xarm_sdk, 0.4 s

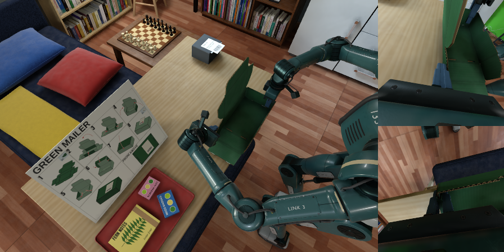R 401 -131 851, 0 0 -100, -1 100 0, 9. L 527 132 865, -9 -79 -60, -99 12 0, 0. Base. Camera 322 618 1704, 30 -44 -85, -82 -57 0
right.set_servo_cartesian([401.4, -130.8, 851.3, 179.9, -0.1, -179.7])
right.set_gripper_position(68)
left.set_servo_cartesian([526.5, 132.4, 865.3, -179.5, -52.9, -97.2])
left.set_gripper_position(0)
base.move(0.0, 0.0, 0.0)

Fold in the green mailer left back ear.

right.set_servo_cartesian([401.3, -131.2, 849.4, 180.0, -0.1, -179.7])
right.set_gripper_position(0)
left.set_servo_cartesian([491.5, 127.1, 853.3, -179.8, -49.4, -86.7])
